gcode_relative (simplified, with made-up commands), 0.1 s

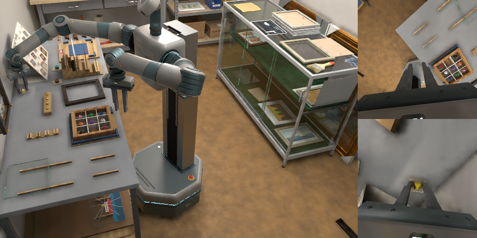R 682 -593 18, 2 -15 -99, 99 11 1, 38. L 436 263 283, 0 0 -100, 64 -77 0, 31. Base. Camera 976 1361 1190, -49 -61 -63, -79 61 2

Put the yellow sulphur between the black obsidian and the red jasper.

T1 G91 G1 X0.5 Y0.0 Z-0.4 A0.0 B0.0 C0.0 S0.1
